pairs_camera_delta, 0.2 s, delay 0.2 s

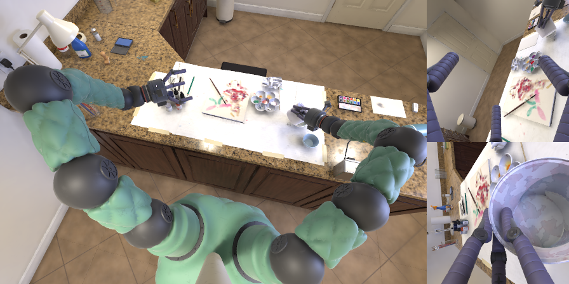R 409 -164 1013, -47 -46 75, 81 12 58, 13. L -98 -226 783, 93 -30 22, 32 94 -9, 102. Camera 980, 0 -43 -90

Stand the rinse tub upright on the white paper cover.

R: position x=-14 y=+9 z=+13 rotation rx=+2.6 ry=+15.9 rz=-7.5 grip=-13 | L: position x=+0 y=+0 z=+0
